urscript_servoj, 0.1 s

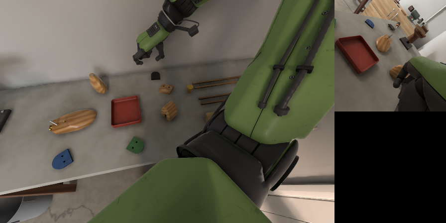R joints -20 133 111 37 76, 469 -251 114, 23 4 -97, 19 98 8, 33, tips 16 14 109, 15 80 110, 6 43 74, -10 40 66. Torso joints 487. Base. Camera 103 -43 427, 40 -33 -85, -63 -78 0
servoj([-0.3439, 2.3250, 1.9378, 0.6485, 1.3230])
rq_move(167)
set_thumb([0.016, 0.014, 0.109])
set_index([0.015, 0.080, 0.110])
set_middle([0.006, 0.043, 0.074])
set_ring([-0.010, 0.040, 0.066])
set_torso([0.487])
set_base([0.000, 0.000, 0.0000])

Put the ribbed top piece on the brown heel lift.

servoj([-0.3670, 2.2867, 1.9476, 0.5631, 1.3404])
rq_move(166)
set_thumb([0.015, 0.013, 0.110])
set_index([0.015, 0.080, 0.111])
set_ring([-0.010, 0.040, 0.065])
set_base([0.000, 0.000, 0.0004])
